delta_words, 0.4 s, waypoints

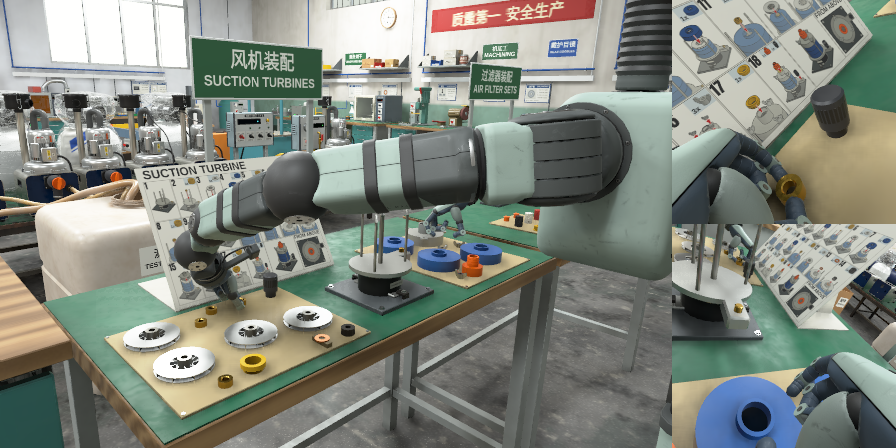R 277 349 1186, -5 91 -42, -99 0 10, 27, tips 13 12 91, 13 67 91, 5 37 62, -8 34 56. L -184 412 909, 40 91 15, 34 0 -94, 8, tips 14 -24 90, 15 -53 92, 5 -37 57, -8 -34 52. Base. Camera 416, 0 26 97, 100 -1 0

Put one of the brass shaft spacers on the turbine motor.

R right 0 close 1t500500500i500500500m500500500r500501499 L right 43 up 50 away 14 cw 2 close 8t501489495i502512494m500500496r500500497 B500500500
